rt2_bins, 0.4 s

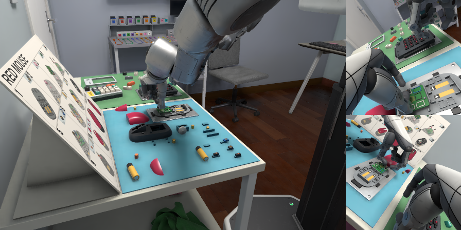R 476 -174 58, 11 12 -99, 85 50 16, 21, tips 15 25 122, 17 77 124, 7 47 81, -11 43 72. L 553 -42 31, -5 -13 -99, -47 88 -9, 2, tips 17 -37 122, 19 -64 124, 7 -47 80, -11 -44 71. Base. Camera 495 720 363, 1 -90 -44, -100 -1 0

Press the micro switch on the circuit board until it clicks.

0 128 128 128 128 128 128 205 128 128 128 128 128 128 128 128 128 128 128 128 128 128 130 128 128 128 250 128 128 128 128 128 128 128 128 128 128 128 128 128 128 128
